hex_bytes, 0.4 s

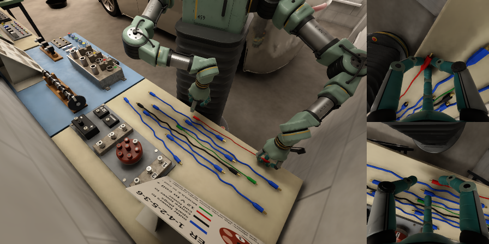R 71 633 585, -11 98 14, 60 18 -78, 51, tips 0 -34 147, 29 17 146, -29 17 146. L 374 700 316, -1 100 0, 37 0 -93, 18, tips 0 16 146, 16 -9 147, -14 -8 147. Base. Camera 1535, 1 80 60, 100 -2 0

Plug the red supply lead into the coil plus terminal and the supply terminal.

800800800800800800A2D800800800800800800800800800800800800800800800ED48007CE8057F38077E981F8117EB800800800
